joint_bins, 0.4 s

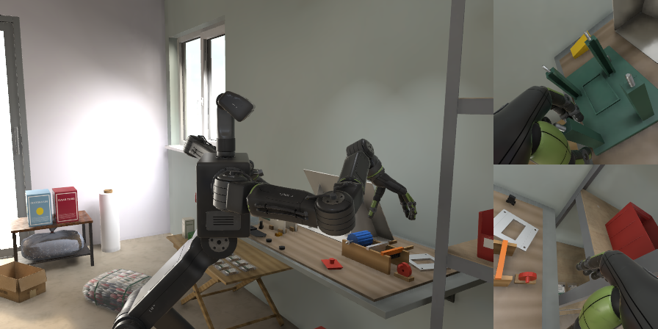R joints 85 39 -62 106 -121 97 -123, 526 -154 240, 0 0 -100, 100 0 0, 96, tips 15 -12 123, 21 106 124, 4 106 125, -13 107 122, -28 104 102. L joints 69 129 -93 103 97 -31 6, 198 663 87, 1 -2 -100, -85 -53 1, 36, tips 15 -21 125, 24 -72 126, 7 -72 125, -10 -41 66, -22 -39 60. Torso joints 347. Base. Camera 58 -1393 571, 2 99 -14, 100 -2 0

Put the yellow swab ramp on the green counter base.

128 128 128 128 128 128 128 255 128 128 128 128 128 128 128 128 128 128 128 128 128 128 128 128 127 124 128 126 132 129 90 128 125 128 128 130 128 129 131 128 128 128 128 128 128 128 128 128 128 128
